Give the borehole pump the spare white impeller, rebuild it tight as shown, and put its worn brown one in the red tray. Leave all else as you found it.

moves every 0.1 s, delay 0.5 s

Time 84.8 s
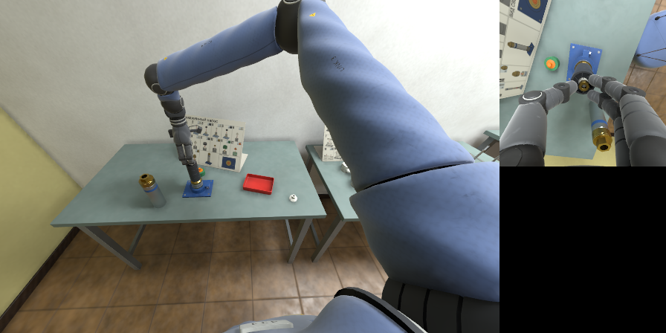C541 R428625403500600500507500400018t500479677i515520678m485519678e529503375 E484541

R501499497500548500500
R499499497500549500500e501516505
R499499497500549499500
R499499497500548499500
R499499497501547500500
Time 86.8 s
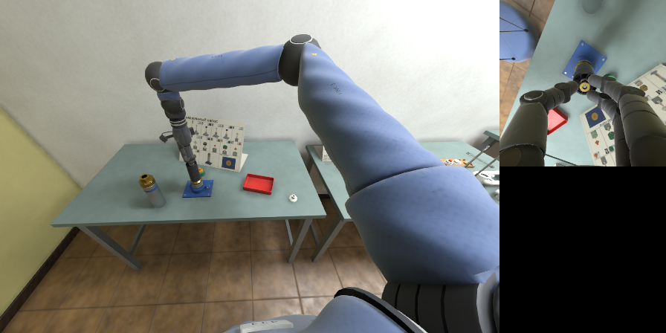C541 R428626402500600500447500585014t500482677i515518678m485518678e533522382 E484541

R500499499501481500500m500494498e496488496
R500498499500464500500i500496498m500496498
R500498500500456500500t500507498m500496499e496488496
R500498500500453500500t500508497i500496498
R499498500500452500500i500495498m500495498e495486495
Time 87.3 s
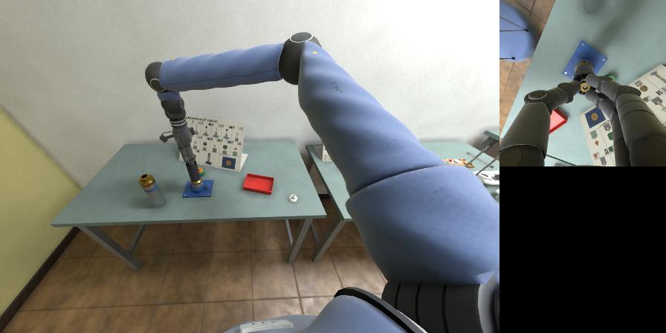C541 R428626402500600500446500584007t500486677i515514679m485515678e533521382 E484541

R499499500500452500500
R499498500500452500500e493486494
R498498500500451500500i500496499
R498498499500452500500e492485493
R498499499500454500500
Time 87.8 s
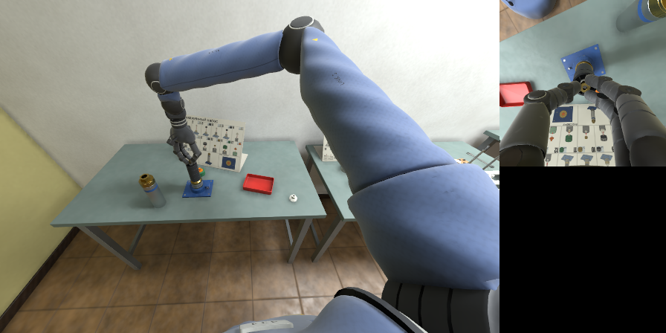C541 R428626402500600500404500527005t500486677i515513677m485514678e532514380 E484541

R498499499500456500500
R498499499499457500500e495496497
R497498498499455500500
R497499498500452500500
R497499497500451500500e489484490
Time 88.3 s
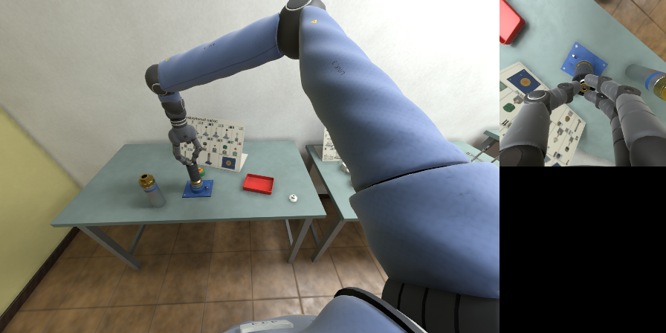C541 R428626403500600501420501440005t500486677i515512678m485514677e529504376 E484541

R497499497500449500500
R497499497500448500500
R498499496499448500500e488483488
R498499496499448500500e487482486
R498499496500447501500e486483486
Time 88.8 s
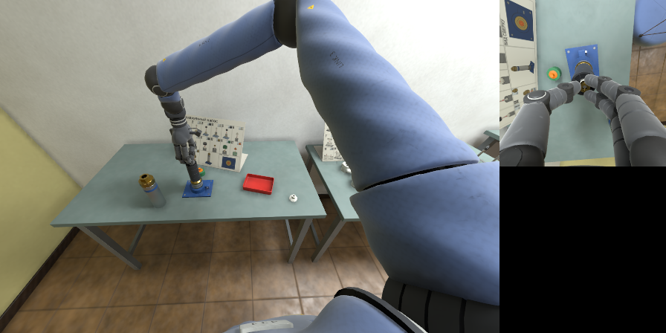C541 R428626403500600500494500400005t500485677i515512678m485513677e526498372 E484541

R499499496500447500500
R499499496500447500500
R499500496499447500500
R500500496499447500500e484486484
R500499496500447500500e482485483
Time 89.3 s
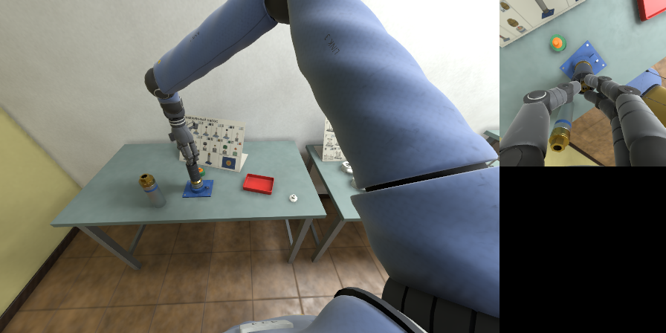C541 R427625403501600500580500440005t500486677i515512678m485513677e520487365 E484541

R501499496500448500500e483488484
R501500497499449500500
R501500498499451500500e490496492
R501499498500453500500e497501500
R501500499500464500500
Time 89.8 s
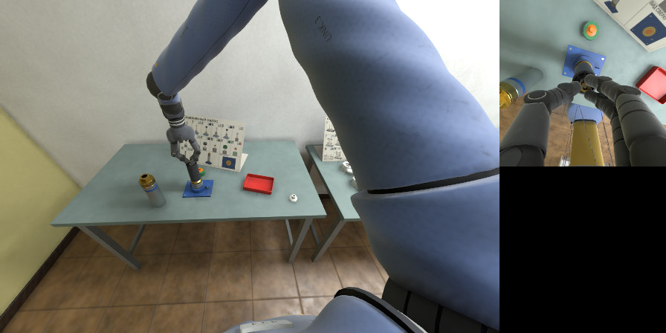C541 R427625402500600500593499536005t500486676i515512678m485514677e512477356 E484541

R500500499500484500500
hold
R500499499500500500500
hold
hold
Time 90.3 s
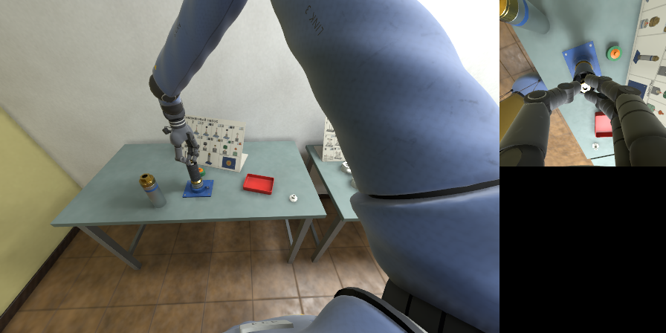C541 R428625402500600501527499596005t500486676i515513678m485514677e506471349 E484541

R499489498e508504507
R501479499500502500500e518503511
R507476504500512500500e529509519
R514480509500524500500e536518527
R524495516500536500500e536524530
R530510522500544500500
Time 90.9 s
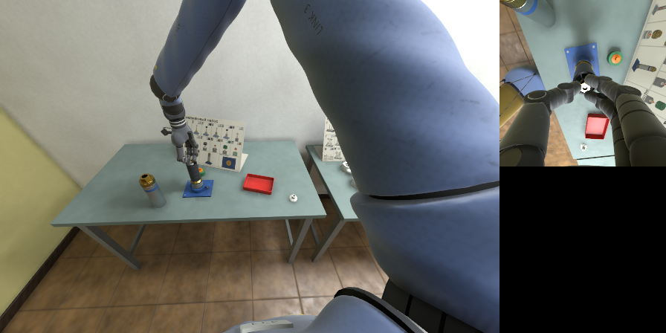C541 R428625402500600500519500598005t500486676i515513678m485514677e506471349 E484541

R529524521500547499500
R525533518500547499500
R520539514500547500500
R517541511501547500500
R514544508501547499500
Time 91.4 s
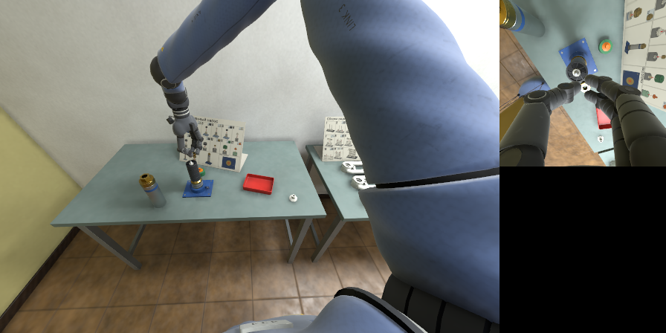C541 R434617407499600501551500586005t500486676i515513678m485514677e523476359 E484541

R510545506501547499500e507547520
R506546504501547500500e506548518
R505545503501545500500e506550517
R503546501501539500500e503547514
R502543501501530500500
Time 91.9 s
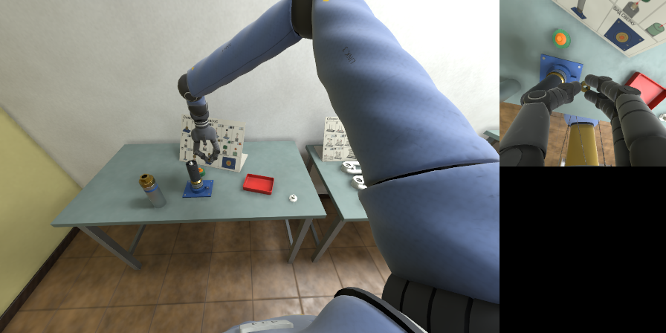C541 R447636416500600500599500513005t500486676i515513678m485514677e537496374 E484541

R500533500501516500500
R500523499501505500500
R500511498
R500502498500500500500
hold
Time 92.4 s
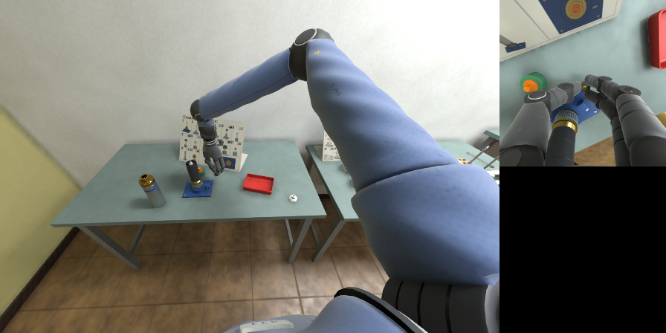C541 R451662419500600500576500435005t500486676i515513678m485514677e541521383 E484541

hold
Rt500497499i500503499m500503499
hold
Rt500497499
Rt500497499i500503499m500503500
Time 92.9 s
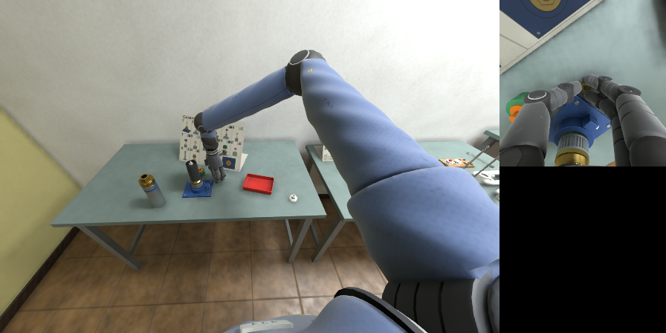C541 R451673419500600500565500424005t500486676i515513678m485514677e540530385 E484541

Rt500495500m500505501
Rt500493501i500504500m500503501
Ri500505501m500502501
Rt500497501i500506501
Ri500506502
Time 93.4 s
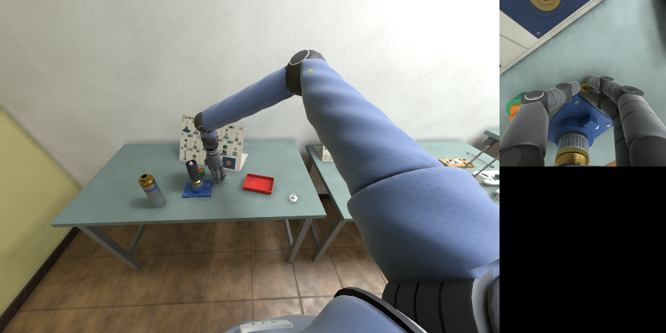C541 R451673419500600500565500424010t500483675i515515677m485517677e540530385 E484541

Ri500505501
Ri500505500
Ri500504500
R499497499t500495500i500502500m500507500
R499490499t500487500i500509500m500515500
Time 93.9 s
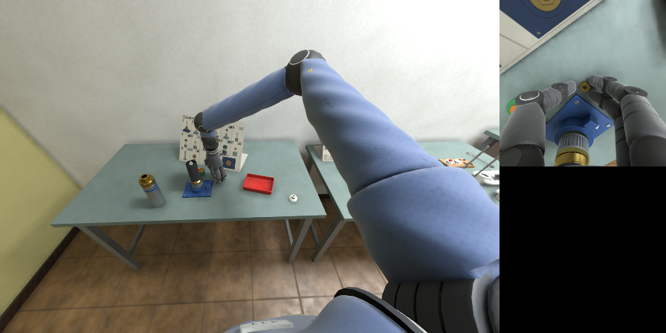C541 R451673419500600500565500424022t500476676i515521677m485521678e540530385 E484541

R500479499500502500500t500483500i500513500m500518500
R500465499500510500500
R498455498500520500500t500494500
R497451497500531500500e508484497
R497451497500538499500e507486497
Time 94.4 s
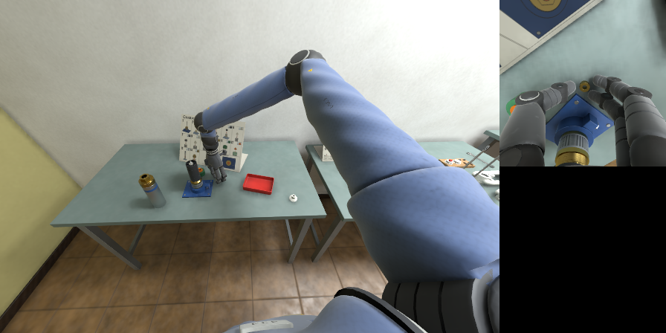C541 R451673419500600500565500424027t500475676i515527678m485522678e540530385 E484541

R496450497500540499500e505487497
R494451495500540499500e503489497
R492451494500541500500e496477493
R491452492499540500500e492472491
R487452490499540499500e488469488
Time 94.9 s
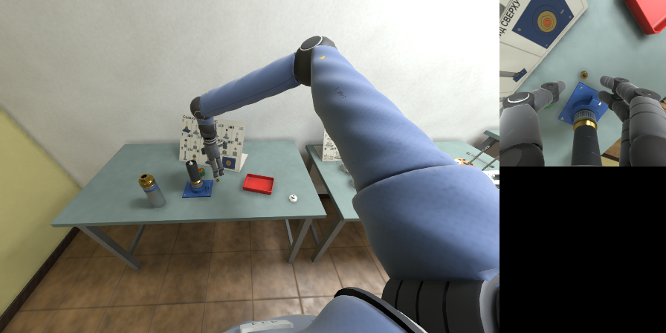C541 R451654419499600500541501409059t500459676i515540678m485540678e545522383 E484541

R484455488500540499500e482465485
R479462484500539499500e479471486
R475470481500539500500e480488493
R471488479500539500500e479507501
R470506479500540500500e476517505
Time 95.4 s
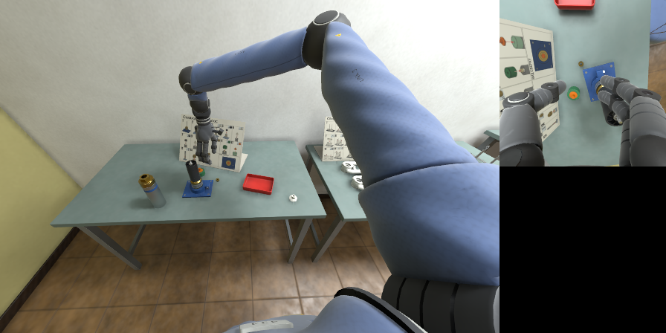C541 R448628417499600501466500406059t500459676i515540678m485540678e547510380 E484541

R475525482500534500500e476517504
R482537487500526500500e480518504
R490541492500515500500e489526508
R497538497500505501500e495526509
R501523499e499517506
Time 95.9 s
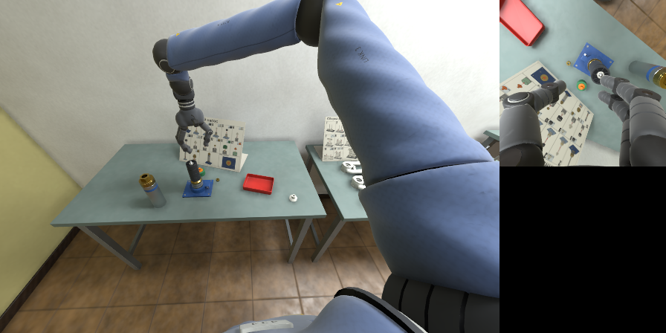C541 R436610408500600501410500456059t500459676i515540678m485540678e538498375 E484541

R500507498
hold
R499498498
hold
hold
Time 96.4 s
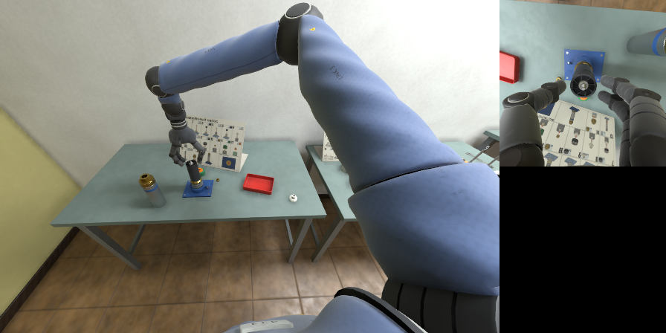C541 R428629403500600500400500495059t500459676i515540678m485540678e530509378 E484541

R499500500t500505500i500495500m500495500
R499501500
Rt500505500m500495500
Rt500505500i500495500m500495500
Rt500505500m500495500
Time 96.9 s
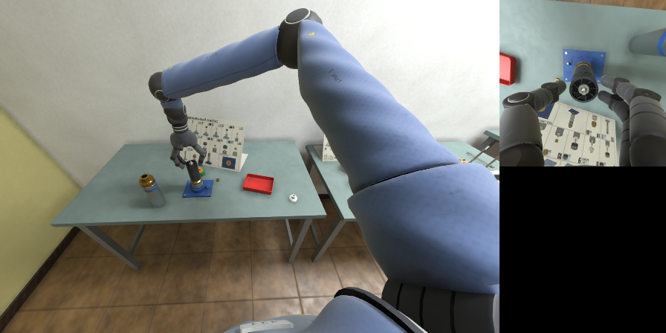C541 R428631402500600500400500495059t500459676i515540678m485540678e530510378 E484541

Rt500505500i500495500m500495500
Rt500501500i500500501m500499500
Rt500505498i500497499m500496499
Rt500510497i500493498m500493498
R500498499t500513497i500491498m500490498
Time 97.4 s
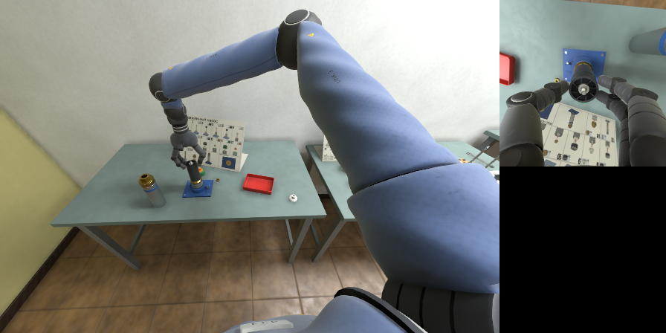C541 R428632403500600500400500495048t500464677i515535678m485534678e530511378 E484541

R500491498t500512497
R499482498i500491498m500490498
R499471498
R500465497e497473489
R502470488e497467486
R504481477500500499500e503478491
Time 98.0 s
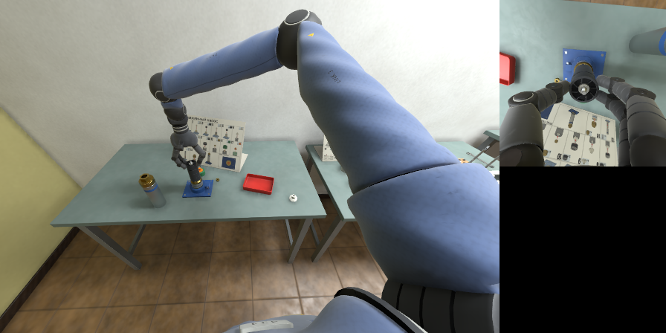C541 R428632403500600500400500495043t500467676i515533678m485533678e530510378 E484541

R507503468e508499501
R509522464e509512507
R509537467e505521510
R506544472e503533514
R504548478e500540515
